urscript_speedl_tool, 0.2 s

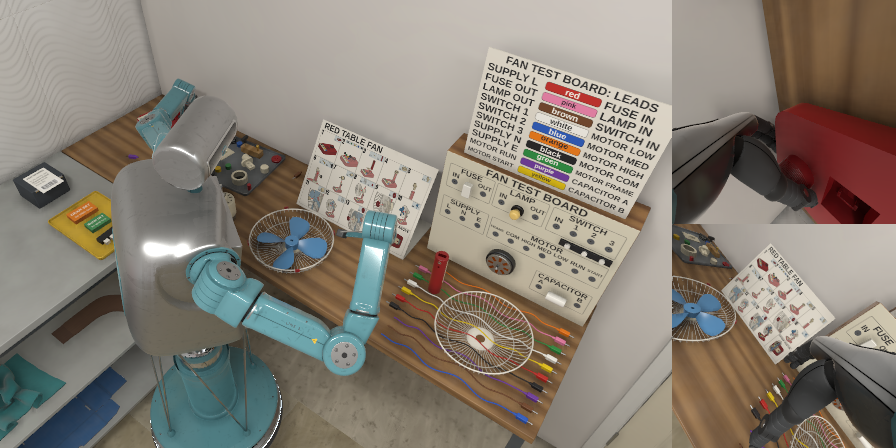R 129 1048 928, -4 100 -4, 34 5 94, 96, tips 15 -12 123, 21 106 124, 4 106 125. L -575 1231 1841, -68 61 41, -70 -36 -61, 73, tips 21 0 125, 21 -91 125, 4 -86 125. Base. Camera 1281, 2 71 70, 100 -2 0

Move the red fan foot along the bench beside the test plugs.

speedl(in_tool([0.000, 0.000, 0.000, 0.00, 0.00, 0.00]), a=5) # right
rq_move(0) # right
set_thumb([0.000, 0.000, 0.000]) # right
set_index([0.000, 0.000, 0.000]) # right
set_middle([0.000, 0.000, 0.000]) # right
speedl(in_tool([-0.014, 0.015, -0.018, 0.00, 0.00, 0.00]), a=5) # left
rq_move(101) # left
set_thumb([-0.012, 0.001, -0.004]) # left
set_index([0.000, 0.000, 0.000]) # left
set_middle([0.000, 0.000, 0.000]) # left
set_base([0.000, 0.000, 0.00])
